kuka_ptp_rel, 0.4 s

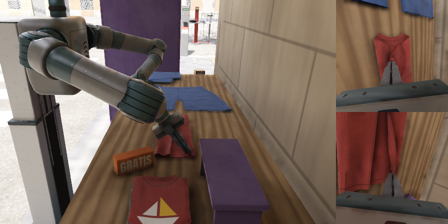R joints 78 33 -114 123 -152 78 16, 582 -127 25, 58 1 -82, 82 1 58, 3. L joints 76 40 -119 139 20 -87 23, 485 178 30, 57 0 -82, 82 1 57, 3. Torso joints 737. Base. Camera 528 -1078 593, -3 92 -38, 100 3 1

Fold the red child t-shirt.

R: PTP_REL {A1 0.69, A2 -0.22, A3 -0.96, A4 0.54, A5 0.04, A6 0.04, A7 1.00}
R: GRIP(0.3)
L: PTP_REL {A1 -0.07, A2 -0.16, A3 -0.06, A4 0.32, A5 -0.08, A6 -0.61, A7 0.13}
L: GRIP(0.4)
